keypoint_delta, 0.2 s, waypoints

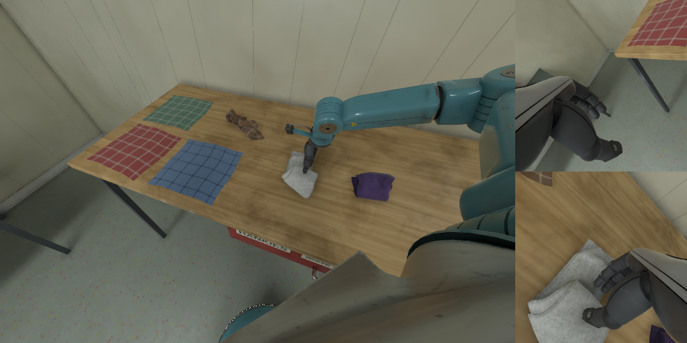R 166 471 420, -12 95 -30, 35 32 88, 37, tips 15 21 125, 22 73 126, 4 73 125. L -537 361 124, 1 100 0, 71 -1 -70, 50, tips 15 -14 124, 21 -79 125, 4 -79 125. Base. Head -28 50. Camera 1314, 0 77 64, 100 0 0

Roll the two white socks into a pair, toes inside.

R497497490505511515509503526t501499500i499501500m500500500 L500500500504500497497500503t500500500i500500500m500500500 B500500500 E499500
